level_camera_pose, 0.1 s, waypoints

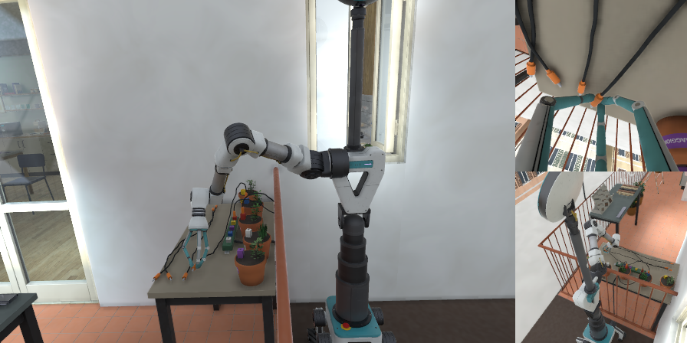R -295 701 1110, -3 87 -49, 98 -7 -19, 6, tips 0 -20 198, 3 2 199, -4 2 199. Base. Camera 746, -2 27 96, 100 6 0
R426675527497587451598493481006t500500500i500500500m500500500 B500500500

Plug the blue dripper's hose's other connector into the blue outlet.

R426668527499591458597490477045t500527490i462478476m538478476
